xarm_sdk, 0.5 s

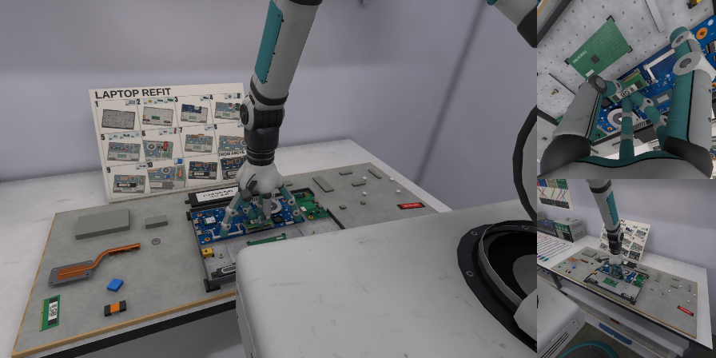R 534 87 52, -4 1 -100, 99 9 -4, 15, tips 0 -16 146, 89 -29 145, 8 13 146, -8 12 146, -90 -29 145. Base. Camera -2 248 501, 81 -27 -52, -29 -96 5
arm.set_servo_cartesian([534.1, 86.9, 52.3, -177.6, -0.7, 95.2])
arm.set_gripper_position(78)
arm.move_thumb(0.0, -16.4, 146.0)
arm.move_index(89.2, -29.2, 144.7)
arm.move_middle(7.7, 12.6, 145.8)
arm.move_ring(-7.7, 12.5, 145.8)
arm.move_little(-89.8, -29.5, 145.2)
base.move(0.0, 0.0, 0.0)

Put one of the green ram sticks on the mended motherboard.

arm.set_servo_cartesian([533.8, 86.7, 44.0, -177.6, -0.8, 95.2])
arm.set_gripper_position(0)
arm.move_thumb(0.0, -8.5, 141.9)
arm.move_index(89.3, -29.3, 144.6)
arm.move_middle(5.4, 7.5, 142.7)
arm.move_ring(-5.2, 6.4, 142.7)
arm.move_little(-90.3, -29.0, 144.9)
base.move(0.0, -0.2, 0.0)
